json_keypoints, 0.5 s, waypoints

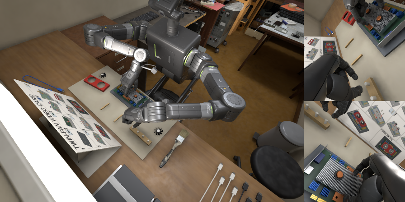R 419 9 853, -1 1 -100, 100 1 -1, 33, tips 15 14 124, 15 79 125, 6 45 63, -10 42 56, -22 42 51. L 559 167 873, 21 0 -98, 0 100 0, 6, tips 15 -32 125, 16 -61 125, 7 -43 74, -10 -40 66, -22 -39 60. Base. Camera 786 416 1531, -48 -33 -81, -66 75 9
{"right": {"points": [419.4, 8.4, 973.2, 392.2, 8.8, 853.4, 445.0, 9.4, 853.1], "thumb": [14.9, 14.0, 124.3], "index": [14.6, 78.7, 125.4], "middle": [6.2, 44.8, 63.1], "ring": [-9.9, 42.4, 55.9], "little": [-21.8, 41.9, 50.8]}, "left": {"points": [534.4, 167.0, 990.3, 559.3, 180.1, 873.0, 559.3, 154.5, 872.9], "thumb": [15.1, -31.8, 124.6], "index": [15.6, -61.3, 125.3], "middle": [6.5, -43.5, 74.1], "ring": [-9.9, -40.4, 65.9], "little": [-21.5, -39.3, 59.7]}, "base": [0.0, 0.0, 0.000]}

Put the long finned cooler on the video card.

{"right": {"points": [419.0, 8.6, 968.8, 399.6, 9.1, 848.9, 437.2, 9.5, 848.7], "thumb": [16.3, 40.8, 119.0], "index": [17.7, 52.0, 119.9], "middle": [6.2, 44.8, 63.0], "ring": [-10.4, 42.0, 56.5], "little": [-21.1, 41.1, 51.4]}, "left": {"points": [534.3, 167.1, 990.4, 559.3, 180.4, 873.1, 559.3, 154.8, 873.0], "thumb": [15.1, -31.7, 124.6], "index": [14.9, -61.2, 125.4], "middle": [6.5, -43.3, 74.7], "ring": [-10.0, -40.5, 66.5], "little": [-21.3, -39.3, 60.0]}, "base": [0.0, -0.1, 0.000]}
